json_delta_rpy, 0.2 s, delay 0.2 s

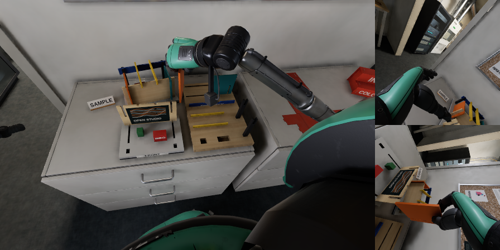R 513 -224 1001, 62 -33 -71, 53 85 7, 1, tips 15 39 125, 25 54 126, 7 56 125, -10 42 56, -22 42 51. L 460 220 1026, 65 -70 -31, -71 -70 10, 96, tips 15 12 123, 21 -106 124, 4 -106 125, -13 -107 122, -28 -104 102. Base. Head -26 50. Camera 108 -34 1318, 51 -29 -81, -44 -90 4

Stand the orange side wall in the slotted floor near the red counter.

{"right": {"position": {"x": -12.4, "y": 17.2, "z": -9.2}, "rotation": {"roll": -0.2, "pitch": 0.1, "yaw": 6.0}, "grip": 0.00}}
